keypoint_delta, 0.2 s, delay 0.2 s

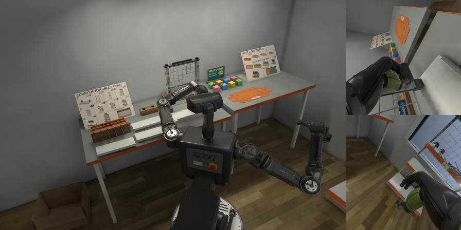R 773 931 1060, 7 100 5, 78 -8 63, 42, tips 15 18 124, 24 75 125, 6 75 125, -10 40 66, -21 39 59. L 170 926 1731, -18 82 55, -93 4 -37, 0, tips 15 -40 124, 23 -53 126, 7 -53 126, -10 -42 56, -22 -42 51. Base. Camera 1798, -4 53 85, 100 7 0

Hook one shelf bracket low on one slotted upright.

R500500500t500499500m500501500r500500500l500500500 L499499503500502499500502498t501488496i499506498m499506497r499500501l501500500 B500500500
